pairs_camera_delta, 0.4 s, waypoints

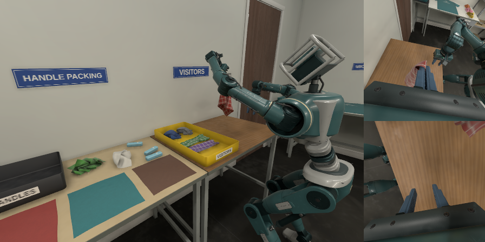R 529 -67 1253, -12 95 28, -61 -29 74, 41. L 318 -310 1170, 63 47 61, 59 22 -78, 2. Base. Camera 1287, -2 -95 -30

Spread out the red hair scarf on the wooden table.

R: position x=-1 y=+0 z=+0 | L: position x=-1 y=+0 z=+0 rotation rx=+0.0 ry=+0.1 rz=+0.0 grip=-2 | base forward=+23 left=-59 turn_left=+0.1
